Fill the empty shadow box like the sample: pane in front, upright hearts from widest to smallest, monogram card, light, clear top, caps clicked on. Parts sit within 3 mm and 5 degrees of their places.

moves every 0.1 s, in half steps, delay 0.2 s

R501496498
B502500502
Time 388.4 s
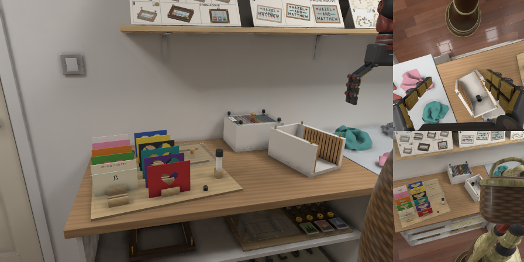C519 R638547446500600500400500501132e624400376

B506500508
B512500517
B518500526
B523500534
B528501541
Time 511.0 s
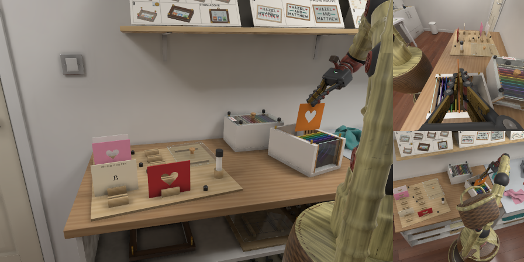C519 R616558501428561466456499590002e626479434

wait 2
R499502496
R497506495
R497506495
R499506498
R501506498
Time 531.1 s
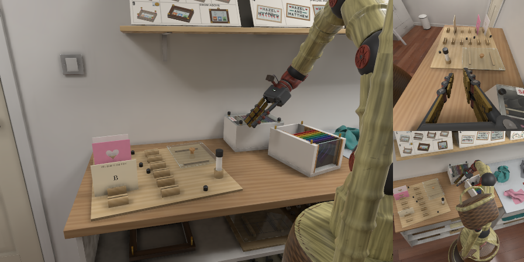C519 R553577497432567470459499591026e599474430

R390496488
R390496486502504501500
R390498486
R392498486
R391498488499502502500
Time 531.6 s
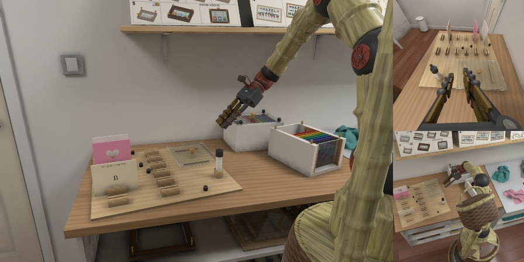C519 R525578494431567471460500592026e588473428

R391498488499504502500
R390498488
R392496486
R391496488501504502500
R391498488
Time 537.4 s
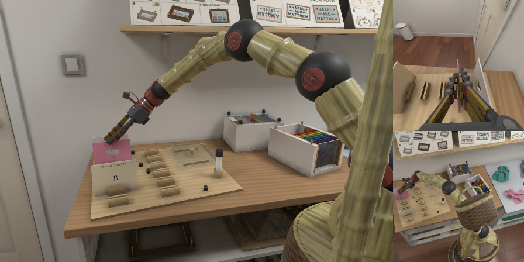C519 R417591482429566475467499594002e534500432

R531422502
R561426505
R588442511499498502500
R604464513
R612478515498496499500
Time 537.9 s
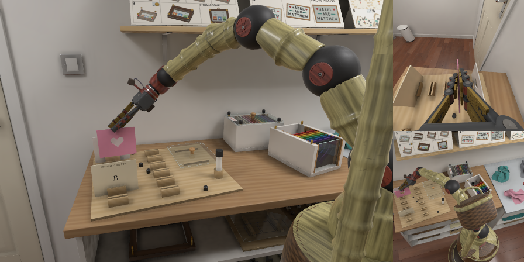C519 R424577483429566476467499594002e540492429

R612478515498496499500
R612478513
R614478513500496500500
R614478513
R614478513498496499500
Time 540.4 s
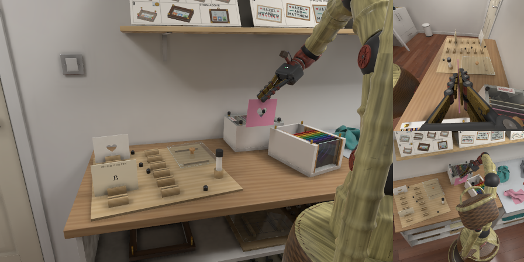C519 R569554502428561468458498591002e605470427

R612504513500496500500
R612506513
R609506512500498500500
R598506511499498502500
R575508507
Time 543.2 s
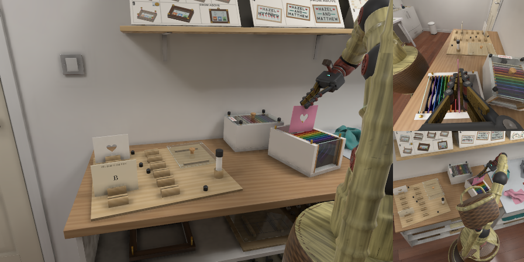C519 R612562508428560466456499590002e626484439

R499506498
hold
R501498496
R501498496502500499500
hold
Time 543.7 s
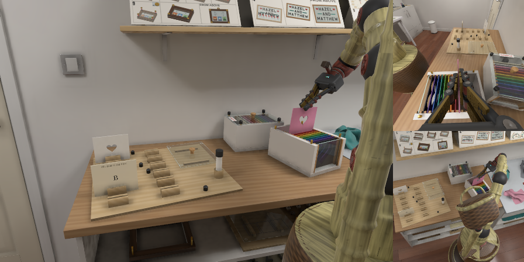C519 R612564508429561465456499590002e626484440

R501496498
R501498498
R497514497502500494500
R491534494504500491500
R491552494504500491500
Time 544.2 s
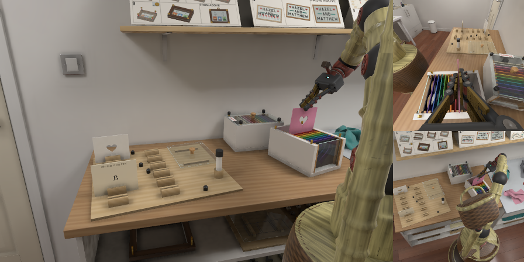C519 R612564507429561466456499590002e626484440

R493560494504500493500
R495566495
R497566497
R499554498501500498500
R499538498501500498510
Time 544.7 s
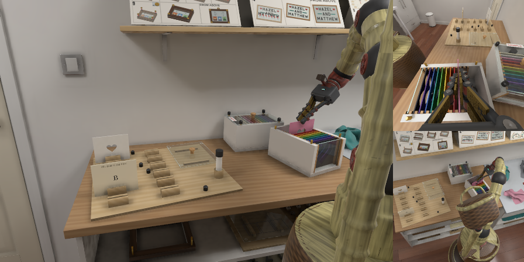C519 R610580507432566467456499590002e625485441

R499516496502500499507
hold
hold
hold
hold
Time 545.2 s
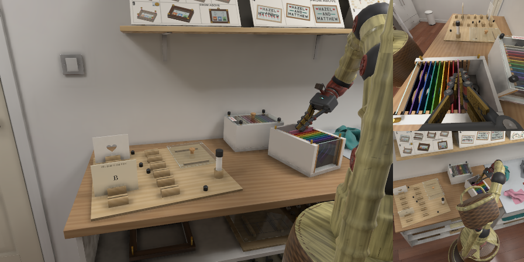C519 R610587507433566468455499590002e626489443

hold
hold
hold
hold
R497472497
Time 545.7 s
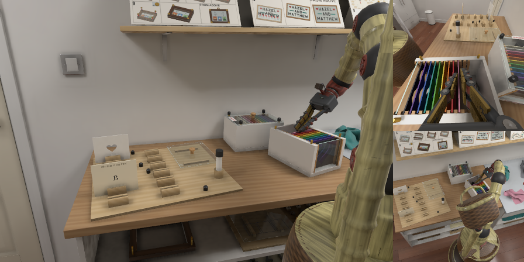C519 R610587507433567468455499590012e626489443

R488448497500500500513
R453444496
R415462492500502500500
R392472493
R389474492500502500500
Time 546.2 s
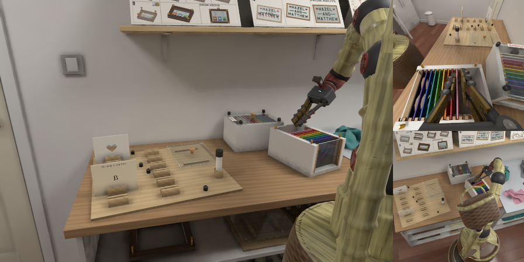C519 R604579506433567468456499590013e623485441

R390474492
R392474493499502502500
R392474493499504502500
R390476494
R389480492
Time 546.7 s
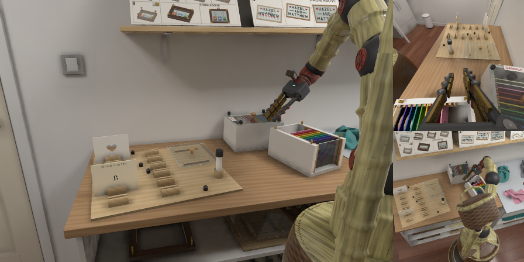C519 R575573505432567468457499590026e610478436

R388482494
R390484492500502500500
R390486492500504500500
R389490492
R388494494501504502500
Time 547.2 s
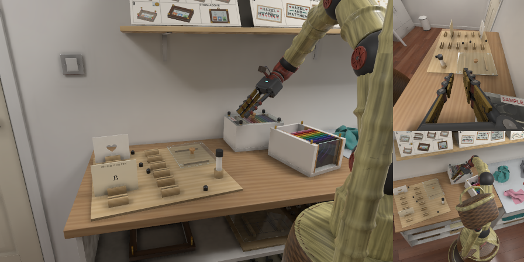C519 R547569504432567469458500591026e597475432

R388496494
R388498494
R388500494499504502500
R388504494
R390506494
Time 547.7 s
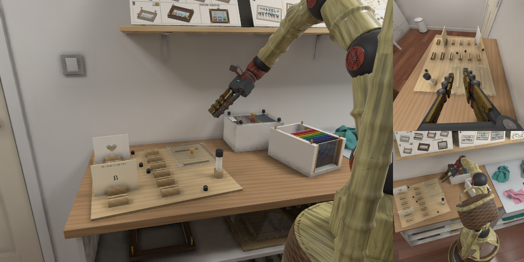C519 R517569503432567470460499592026e586475431

R390508494502504501500
R390508494
R390508494501504502500
R390508494
R392508495
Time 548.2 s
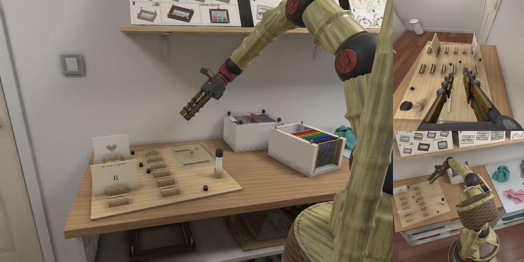C519 R488571501431567472462500592026e573478433

R392506495501504502500
R391508496
R392508495
R391508496500504500500
R391508496
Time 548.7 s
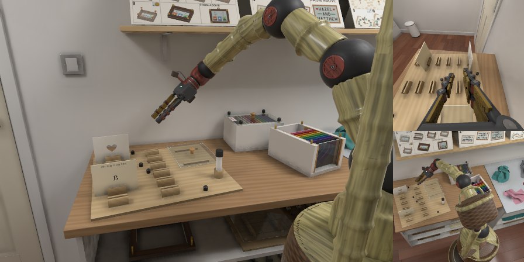C519 R459574500430566473463499593026e559485435

R391506496501504502500
R392508495
R392506495501504502500
R396508496
R406506496
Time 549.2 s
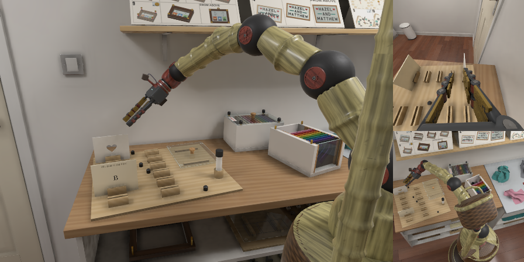C519 R430577499430567474465500594026e543497438

R431510496
R457508497501504504500
R484504500
hold
hold
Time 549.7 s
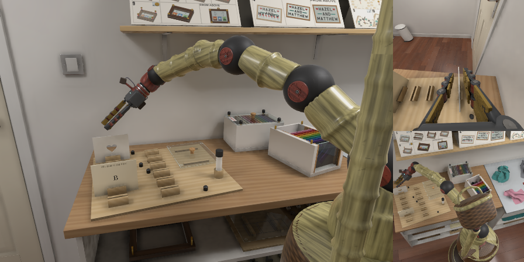C519 R410580498429566475466499594026e531510440

R504498501500500500500
hold
R502496499
hold
hold
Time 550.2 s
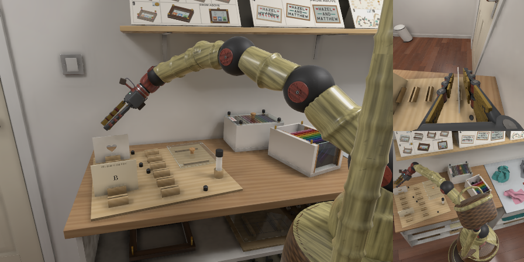C519 R410580498429566475467499594026e531511440

R504494499
R506494500
hold
R507494498
hold
hold
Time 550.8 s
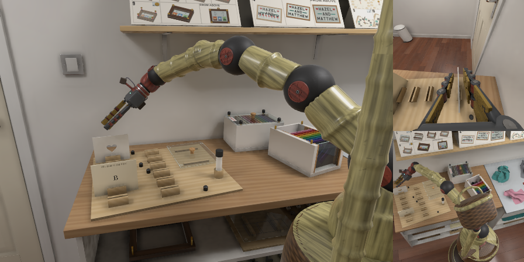C519 R411580498429566476467499594026e531510440

R502510499
R503526497
R503540497
R503542497
R503534497
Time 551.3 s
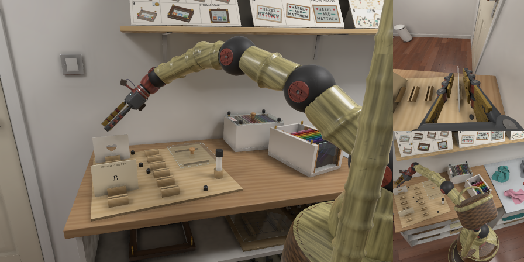C519 R411582498429566476467499594026e531511440

R503524497
hold
hold
R504496499
R504496499500500500474
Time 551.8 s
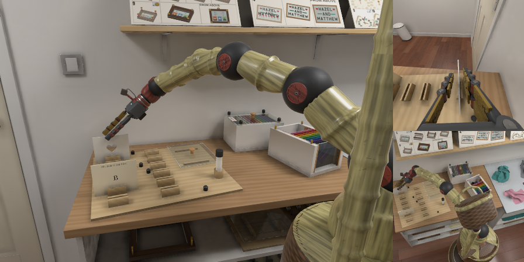C519 R411591498429566475467499594026e530514441

hold
hold
hold
hold
R502496499
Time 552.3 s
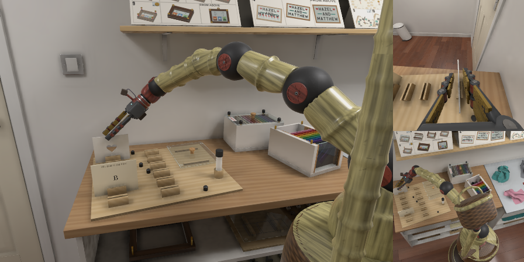C519 R411591498429566476467499594022e530514441

hold
hold
hold
hold
hold
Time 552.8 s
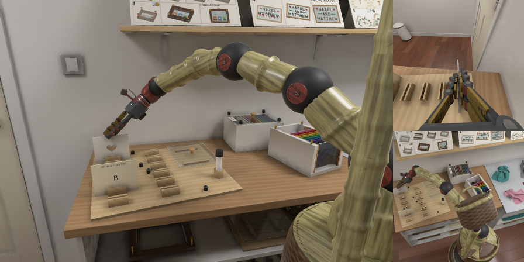C519 R411591498429566476467499594002e530514441

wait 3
R503498497
hold
hold
R502472499
R508444500
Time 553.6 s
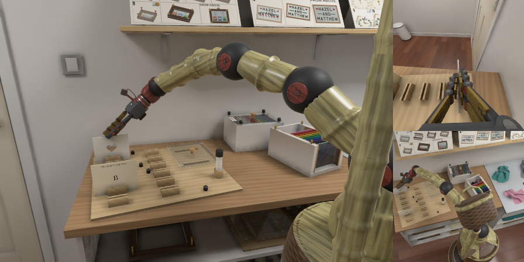C519 R411591498429566476467499594002e530514441

R533420500
R564422502
R590438505499498502500
R608462507
R614478507498496499500
